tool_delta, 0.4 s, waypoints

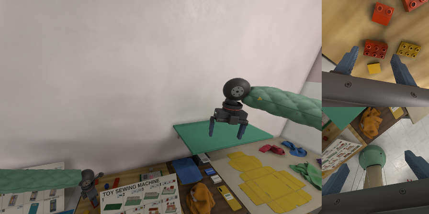R 291 292 412, 0 100 0, 99 0 -17, 110. L -444 825 446, 0 100 0, 78 0 -63, 64. Base. Camera 873, 0 35 94, 100 0 0

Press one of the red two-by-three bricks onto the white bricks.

R500500500 L500501528
